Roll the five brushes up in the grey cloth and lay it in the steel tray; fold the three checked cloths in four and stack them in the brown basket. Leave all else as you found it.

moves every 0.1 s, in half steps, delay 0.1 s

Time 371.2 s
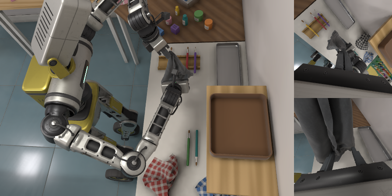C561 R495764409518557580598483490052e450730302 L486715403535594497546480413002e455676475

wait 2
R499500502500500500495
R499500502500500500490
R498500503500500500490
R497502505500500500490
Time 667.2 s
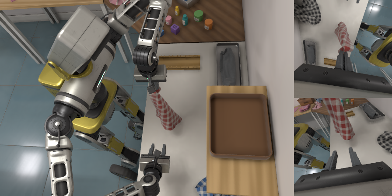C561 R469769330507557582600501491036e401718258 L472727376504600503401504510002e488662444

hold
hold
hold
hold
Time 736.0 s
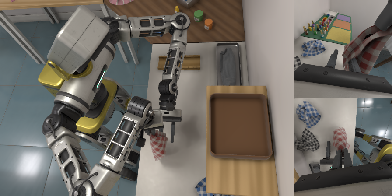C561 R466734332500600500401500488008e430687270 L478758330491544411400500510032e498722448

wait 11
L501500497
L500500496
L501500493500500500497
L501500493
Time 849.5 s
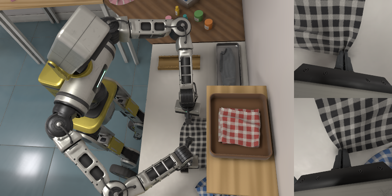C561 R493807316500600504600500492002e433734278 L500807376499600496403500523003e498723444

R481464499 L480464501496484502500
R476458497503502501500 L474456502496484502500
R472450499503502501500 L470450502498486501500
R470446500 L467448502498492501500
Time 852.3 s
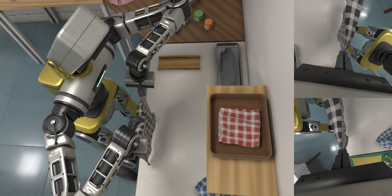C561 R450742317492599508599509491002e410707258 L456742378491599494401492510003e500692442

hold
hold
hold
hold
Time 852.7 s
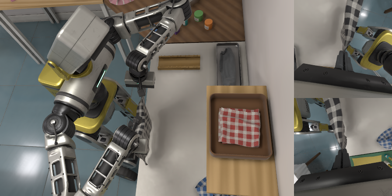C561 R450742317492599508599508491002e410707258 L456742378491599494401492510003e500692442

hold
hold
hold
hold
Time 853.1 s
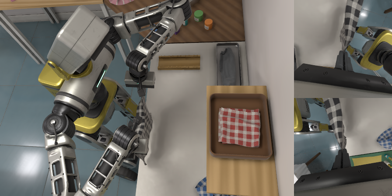C561 R450742317492599508599509491002e410707258 L456742378491599494401492510003e500692442

hold
hold
hold
hold
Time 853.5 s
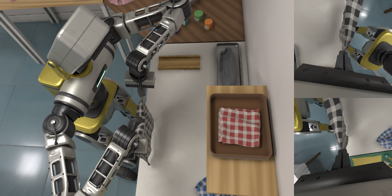C561 R450742317492599508599509491002e410707258 L456742378491599494401492510003e500692442

hold
hold
hold
hold
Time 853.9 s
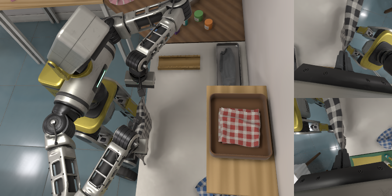C561 R450742317492599508599508491002e410707258 L456742378491599494401492510003e500692442

hold
hold
hold
hold
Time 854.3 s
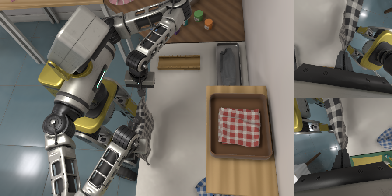C561 R450742317492599508599508491002e410707258 L456742378491599494401492510003e500692442

hold
hold
hold
hold
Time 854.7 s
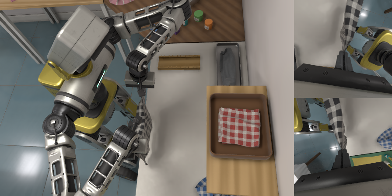C561 R450742317492599508599508491002e410707258 L456742378491599494401492510003e500692442

hold
hold
hold
hold
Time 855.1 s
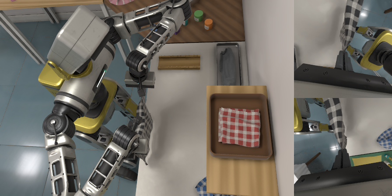C561 R450742317492599508599508491002e410707258 L456742378491599494401492510003e500692442

hold
hold
hold
R500504500 L500504500
R500508500 L500508500
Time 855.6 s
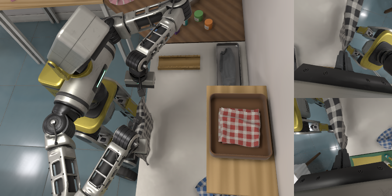C561 R450742317492599508599508491002e410707258 L456742378491599494401492510003e500692442

R503514501 L500514500
R503522501 L502522499
R504528500501500497500 L506528499499498498500
R509530500 L511530499e501510506
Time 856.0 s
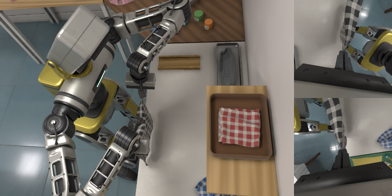C561 R450746317492599508599509491002e410708258 L456746378491599494401492510003e500694441

R515530499500500496500 L515530499498500496500
R522528500500500496500 L521528498498500496500
R529524498500500496500 L528524497500500496500
R532522497499500494500 L532522497499500494500
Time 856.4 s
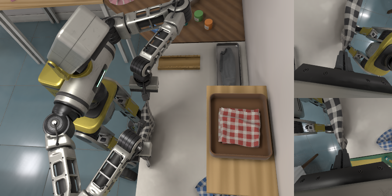C561 R453752316495600508599506491002e410711259 L459752378493600493401494509003e500697443

R534522496499500494500 L535522497499500494500
R535520497499500494500 L537520497501500493500
R537520497498500492500 L537518497500500491500
R537520497500500491500 L537520497500500491500
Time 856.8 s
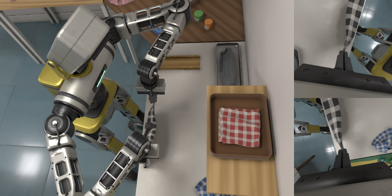C561 R461757316499600507600502491002e413713260 L467757377498600493400498510003e500699445

R537520497500500491500 L537520497498498492500
R537520497500502491500 L537520497498498492500
R537518497499500489500 L537520497499500489500
R536518495499500489500 L537518497499500489500
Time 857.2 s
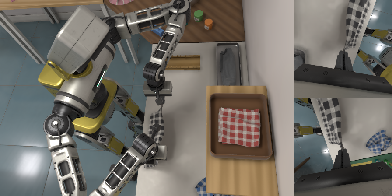C561 R469761315506600507599495490002e415716261 L475761376504600492401504509003e500701447

R537520497500500491500e512500505 L537518497500500491500
R537520497498500492500e511502503 L537520497498500492500
R537518497497500490500 L537520497498500492500
R535518497500500491500 L537518497500500491500
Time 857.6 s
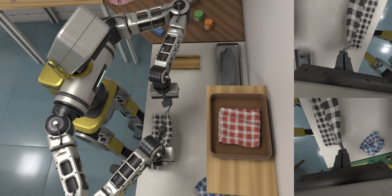C561 R477766314512599506599488491002e417717262 L483766375510599492401511509003e500703448

R537518497500500491500 L537518497499500489500
R537520494500500491500 L537520497499500489500e501500502
R537520497499500489500 L537520497500500491500
R535518497499500489500 L536518495500500491500
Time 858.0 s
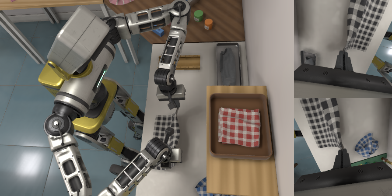C561 R486770313519598505598481491002e420720264 L492770375518598491402519509003e500704448

R535518497499500489500 L534518496497500490500
R534518496500500491500 L533518498497500490500
R529514496500502491500 L529514498500500491500
R523512497498502492500 L523512497501500493500
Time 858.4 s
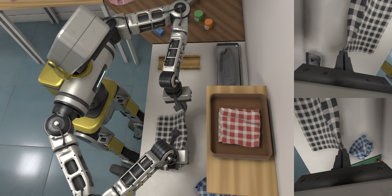C561 R492774313525597505596475491002e422722265 L498774374524597490404525509003e500706448

R515508499 L514508497500500496500
R510504502501500497500 L511504499498500496500
R504502500
hold
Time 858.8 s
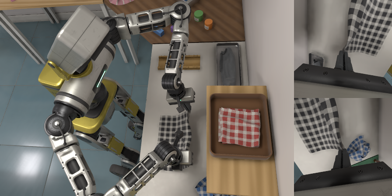C561 R496776313529596505595471490002e423723266 L502776373528596490405529509003e500707448

L500500500
hold
hold
R500502500 L498504501501500502500
R496506502500500504500 L496506502500500504500
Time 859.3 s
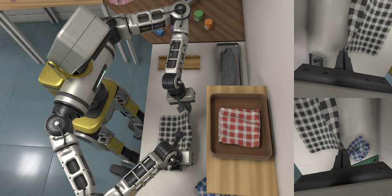C561 R496776312529595505595471490002e423723266 L502776373528596490405529509003e500707448

R492510502500498509500 L492510502502500508500
R490512503499498512500 L490512503501498511500
R486518503501500515500 L486516503501500515500
R483522502502500517500 L483520507500500518500
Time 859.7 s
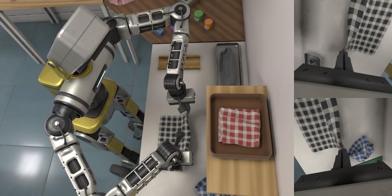C561 R495778313523597505597478491002e424723267 L500778374521597491403522509003e500708448

R481524503501500520500 L481524508501500520500
R480522504502500521500 L480524506502500521500
R480524504500500522500 L480524504502500521500
R477524503500500522500 L478524505502500521500
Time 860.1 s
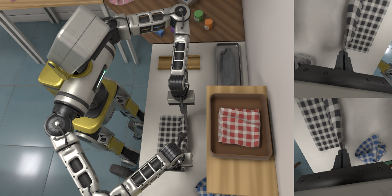C561 R490784314505600506599495491002e427725269 L496784375504600492401505509003e499712450

R474524502502500521500 L475524504502500521500
R474524502502500521500 L474524502502500521500
R474526502502500521500 L474524502502500521500
R474524502502500521500 L474524502502500521500
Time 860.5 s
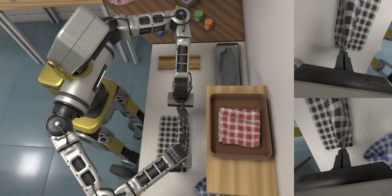C561 R484790314489599508599511491002e429727272 L490790376488599494401488509003e499716449

R474522502501500520500 L472524503501500520500
R474524502500500518500 L472524503503500519500e498514496
R472524503502500517500 L474522502502500517500e499512494
R474522502502500517500 L476522501501500515500
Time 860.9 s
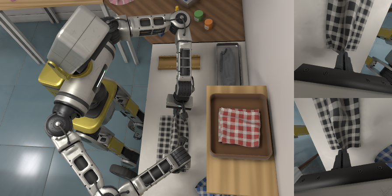C561 R479794315477597509597524491002e431729273 L485794377475597496403476509003e498719448

R479518502502500512500 L479520502500500513500
R483514502500500509500 L483514502501500511500
R488510499499500507500 L488510502501500506500
R494506501500500504500 L491506500500500504500
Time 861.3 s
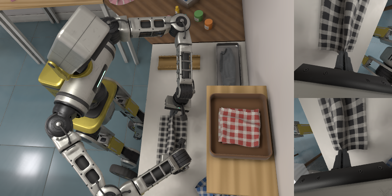C561 R475798315468594509594533491002e431732275 L481798377466594496406467509003e498723448

hold
R498500501501500502500
R500500500 L500500500
hold
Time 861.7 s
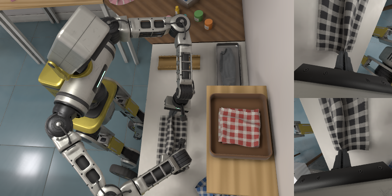C561 R474798315467594510594534491002e431732275 L480798377465594496406466509003e498723448

R500500500
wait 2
R500502500499500498500 L500504500501500497500
R500506500500500496500 L500508500500500496500
R500512500498500492500 L500512500501500493500
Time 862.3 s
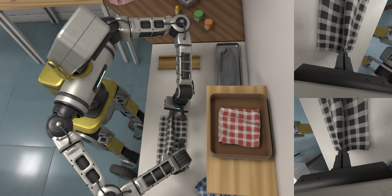C561 R474799315468594510594533491002e431732275 L480799377467594496406467509003e498724447

R500516500499500489500e489498492 L501514502502500490500
R500520500498500488500 L500518500500502487500
R502520499497500486500 L500520500500502487500
R500518500497500486500 L501518502501500484500
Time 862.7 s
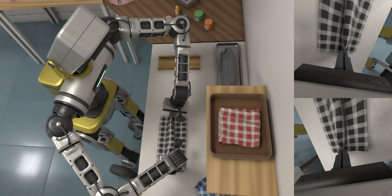C561 R474803315477597508597524491002e428733273 L480803377476597497403476510003e498724446

R500516500496500484500 L503514501500500482500
R500514500497500481500 L504512498500500482500
R502512499497500481500 L504512498500500482500
R502510499497500481500 L502510499500500482500
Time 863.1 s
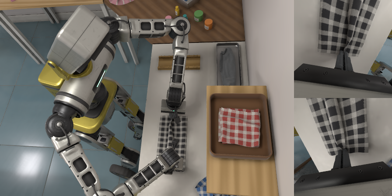C561 R475806315490599505599510490002e424733271 L481806377489599497401489509003e498725445

R503510501498500483500 L501510502500500482500
R503508501498500488500 L503508501500500487500
R500506500498500492500 L502504499500500491500
R500502500 L500502500
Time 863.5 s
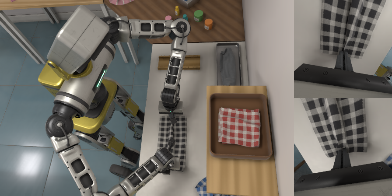C561 R475807315499600504600501490002e421734270 L481807377498600496400499509003e498725444

hold
hold
R498502501499500498510 L498502501500500500510
hold
R494502501 L494502501
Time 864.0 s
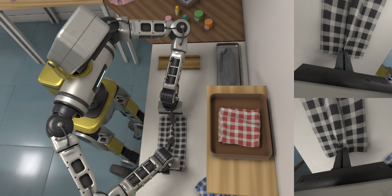C561 R475807315501600503600500490011e421734269 L481808377499600496400500509006e498725444

R493502499500500500507 L491502500502500499507
R491502500 L491502500
R491500500500500500507 L491500500500500500507
R491500500 L491500500
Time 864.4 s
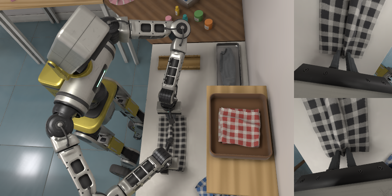C561 R473808315501600503600499490026e419734269 L479808377500600497400500509027e497726443

R492502502500500500507 L492500502500500500507
R492502502 L492500502
R493500499 L493500499
R495500498 Le503494496
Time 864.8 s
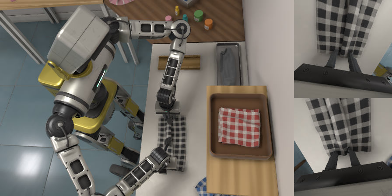C561 R472808316501600503600499490033e418734268 L477808378500600497400500509033e497726443

L497500499
R498498501 L498496501
R498494501 L500492500
R500484500 L502486499500500500503
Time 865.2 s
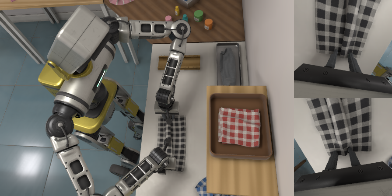C561 R471808315501600503600499490033e418734268 L477808378500600497400500509033e498726443

R500478500500500500503 L500480500
R501476502 L500476500
R500476500 L500476500
R500480500 L500480500
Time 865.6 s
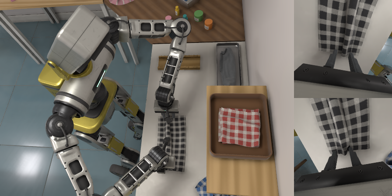C561 R471803316501600503600499490036e418732267 L477803377500600497400500510036e498724443

R500486500 L500486500
L500492500
hold
hold
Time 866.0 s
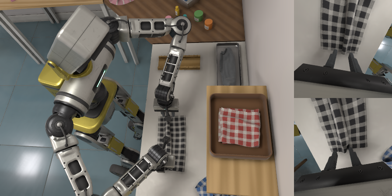C561 R471800316501600503600499490036e418731266 L477800377500600497400500510036e499722444

hold
R502500504 L500502496
R503500510503500501503 L501502488497500499503
R504500516 L500502479496500500500
R505502522504500500503 L498502471496500500504
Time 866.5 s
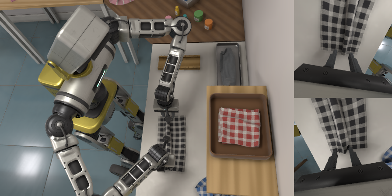C561 R471800316501600504600500490039e418731267 L477800376500600496400500509039e499722443

R506502528504500500500 L497502461496502500500
R507502535506500499504 L500502453494500501504
R508502537506500499500 L499502451494500501500
R508502537507500501504 L499502451494500501503
